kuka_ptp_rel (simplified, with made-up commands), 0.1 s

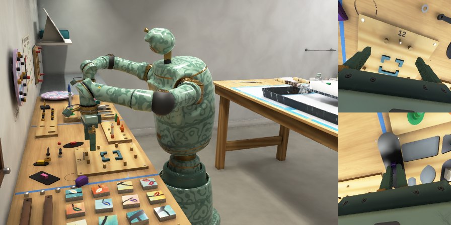R joints 119 55 -100 116 -116 107 30, 476 -247 89, 2 0 -100, -7 -100 0, 11. L joints 109 48 -90 91 132 -115 81, 567 281 89, 0 0 -100, 0 -100 0, 110. Torso joints 215. Base. Camera 753 1453 557, -39 -88 -28, -92 40 3

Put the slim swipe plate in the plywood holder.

R: PTP_REL {A1 1.37, A2 4.97, A3 -0.70, A4 2.39, A5 -0.80, A6 1.47, A7 -3.22}
R: GRIP(0.0)
